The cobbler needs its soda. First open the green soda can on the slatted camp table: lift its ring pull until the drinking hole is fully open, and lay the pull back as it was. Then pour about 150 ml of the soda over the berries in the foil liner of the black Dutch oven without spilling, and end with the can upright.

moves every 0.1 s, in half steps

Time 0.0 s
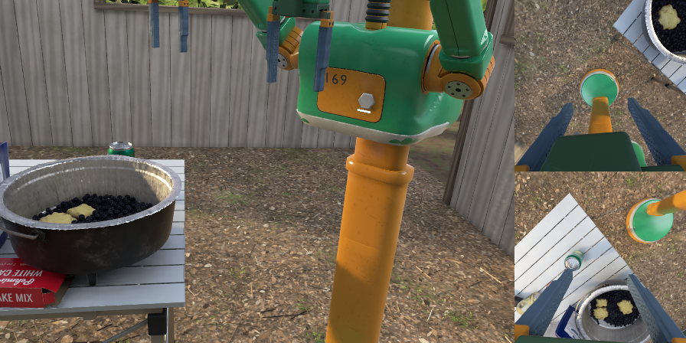C521 R456537524500600500579499439080e492487489 L522537438500600500420500560080e569489422

R504500501 L504500501
hold
R504502506504498500500
R503504514510494497500
R506508524517490496500 L503500499
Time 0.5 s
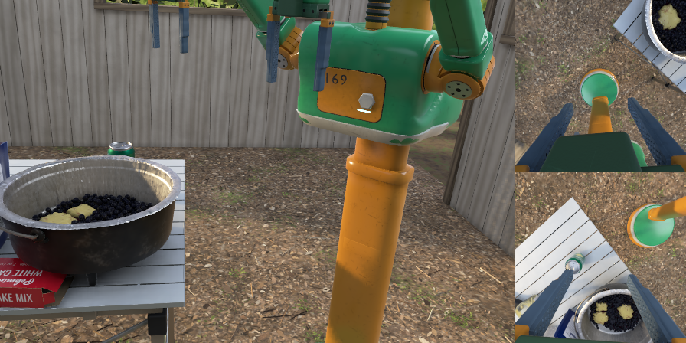C521 R457538526502600504581501442080e491487489 L522537438500600500420500560080e569489422

R506510534524486494500e485518484
R508508546530484490500e481526478
R511506556536478484500e477532476
R514502565542474480500e476536472
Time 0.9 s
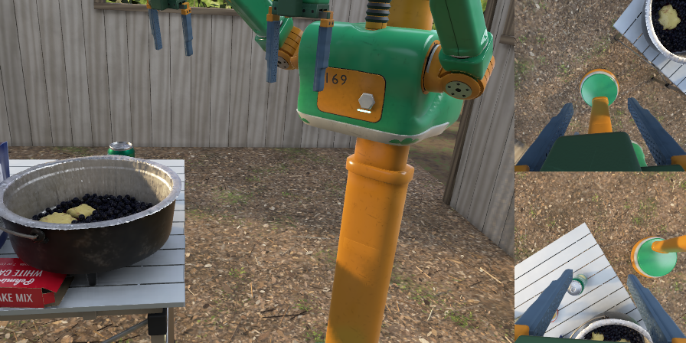C521 R458540536508596527589505454080e488492485 L522537438500600500420500560080e569489422

R517492573548470475500e475544469
R520480576553466467500e476552467
R522464579557462457500e474562467
R522446579558460447500e473570470
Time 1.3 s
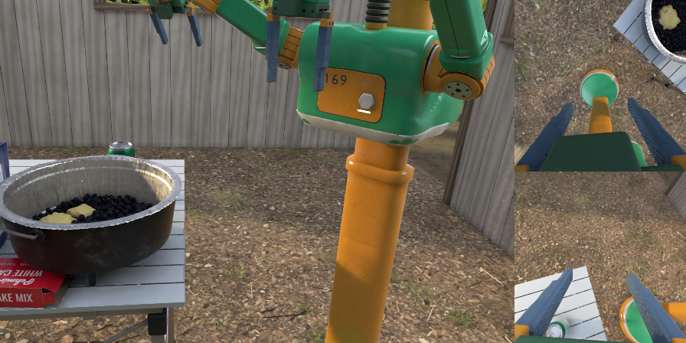C521 R461535552519575563597494478080e483502478 L522537438500600500420500560080e569489422

R519428574563460436500e476576472
R515410563564462426500e482580474
R506392545566464416500e485590477
R495378524568470404500e489598483
